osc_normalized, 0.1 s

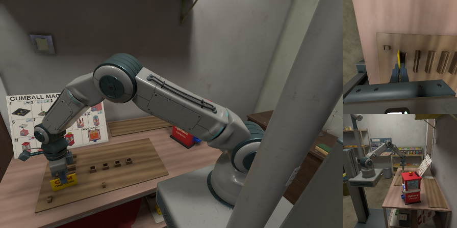R 416 504 55, -2 0 -100, 100 10 -2, 2. Base. Camera -167 377 615, 78 -43 -45, -44 -89 9

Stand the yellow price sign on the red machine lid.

[0.004, -0.012, 0.084, 0.000, 0.000, 0.000, 1.00, 0.000, 0.000, 0.000]
